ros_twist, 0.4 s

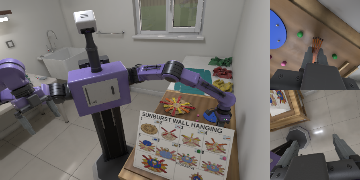R 396 -245 405, 24 20 -95, 64 -77 0, 94. L 431 610 60, 0 0 -100, 92 -40 0, 16. Base. Camera 943 -30 791, -82 23 -52, 32 94 -9

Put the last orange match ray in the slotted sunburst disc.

right_twist: {linear: {x: 0.000, y: 0.000, z: 0.000}, angular: {x: 0.00, y: 0.00, z: 0.00}}
right_gripper: {position: 0.094}
left_twist: {linear: {x: -0.247, y: -0.007, z: 0.006}, angular: {x: 0.00, y: 0.00, z: 0.46}}
left_gripper: {position: 0.000}
cmd_vel: {linear: {x: 0.000, y: 0.000}, angular: {z: 0.000}}
